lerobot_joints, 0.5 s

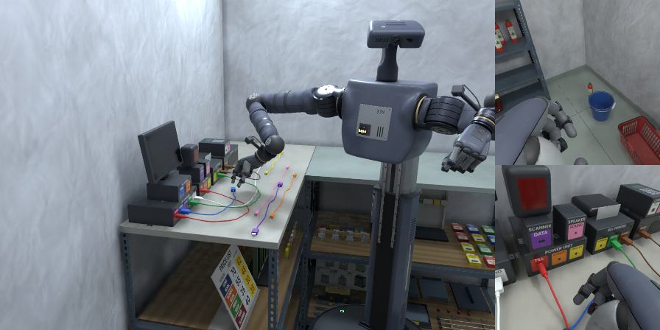R joints 64 79 -98 135 -151 105 -1, 373 -430 78, 48 -14 -87, -28 -96 0, 19, tips 15 23 124, 15 71 125, 6 44 74, -10 40 66, -21 39 60. L joints 120 107 -96 133 -91 68 -121, 400 359 309, 17 -47 -86, -94 -34 0, 15, tips 17 -26 106, 17 -68 108, 7 -44 74, -10 -40 66, -21 -39 60. Torso joints 767. Base. Camera 1485 766 636, -67 -68 -29, -71 70 0
{"right_j1.pos": 64.1, "right_j2.pos": 79.1, "right_j3.pos": -97.8, "right_j4.pos": 135.4, "right_j5.pos": -150.6, "right_j6.pos": 104.6, "right_j7.pos": -0.9, "right_grip.pos": 20, "right_thumb_x.pos": 14.9, "right_thumb_y.pos": 23.2, "right_thumb_z.pos": 124.0, "right_index_x.pos": 15.4, "right_index_y.pos": 70.8, "right_index_z.pos": 125.0, "right_middle_x.pos": 6.2, "right_middle_y.pos": 43.7, "right_middle_z.pos": 74.0, "right_ring_x.pos": -9.8, "right_ring_y.pos": 40.2, "right_ring_z.pos": 65.8, "right_little_x.pos": -21.0, "right_little_y.pos": 38.7, "right_little_z.pos": 59.8, "left_j1.pos": 120.2, "left_j2.pos": 106.9, "left_j3.pos": -95.8, "left_j4.pos": 133.0, "left_j5.pos": -91.5, "left_j6.pos": 67.8, "left_j7.pos": -121.1, "left_grip.pos": 16, "left_thumb_x.pos": 17.1, "left_thumb_y.pos": -25.7, "left_thumb_z.pos": 106.4, "left_index_x.pos": 17.0, "left_index_y.pos": -68.1, "left_index_z.pos": 108.2, "left_middle_x.pos": 6.6, "left_middle_y.pos": -43.6, "left_middle_z.pos": 74.0, "left_ring_x.pos": -9.5, "left_ring_y.pos": -40.4, "left_ring_z.pos": 65.7, "left_little_x.pos": -21.1, "left_little_y.pos": -38.8, "left_little_z.pos": 59.8, "t1.pos": 767.3, "forward.pos": 0.0, "left.pos": 0.0, "turn_left.pos": 0.0}

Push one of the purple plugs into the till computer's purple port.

{"right_j1.pos": 64.6, "right_j2.pos": 67.1, "right_j3.pos": -97.6, "right_j4.pos": 134.7, "right_j5.pos": -157.2, "right_j6.pos": 102.9, "right_j7.pos": -11.8, "right_grip.pos": 20, "right_thumb_x.pos": 14.9, "right_thumb_y.pos": 23.7, "right_thumb_z.pos": 124.0, "right_index_x.pos": 15.3, "right_index_y.pos": 70.5, "right_index_z.pos": 125.0, "right_middle_x.pos": 6.2, "right_middle_y.pos": 44.0, "right_middle_z.pos": 73.4, "right_ring_x.pos": -9.9, "right_ring_y.pos": 40.1, "right_ring_z.pos": 65.8, "right_little_x.pos": -20.7, "right_little_y.pos": 38.7, "right_little_z.pos": 59.8, "left_j1.pos": 120.2, "left_j2.pos": 107.0, "left_j3.pos": -95.9, "left_j4.pos": 133.1, "left_j5.pos": -91.5, "left_j6.pos": 67.7, "left_j7.pos": -121.2, "left_grip.pos": 16, "left_thumb_x.pos": 17.0, "left_thumb_y.pos": -25.6, "left_thumb_z.pos": 106.4, "left_index_x.pos": 16.8, "left_index_y.pos": -68.1, "left_index_z.pos": 108.1, "left_middle_x.pos": 6.6, "left_middle_y.pos": -43.6, "left_middle_z.pos": 74.1, "left_ring_x.pos": -9.5, "left_ring_y.pos": -40.0, "left_ring_z.pos": 65.4, "left_little_x.pos": -20.9, "left_little_y.pos": -38.8, "left_little_z.pos": 60.0, "t1.pos": 767.9, "forward.pos": 0.1, "left.pos": 0.0, "turn_left.pos": 0.0}
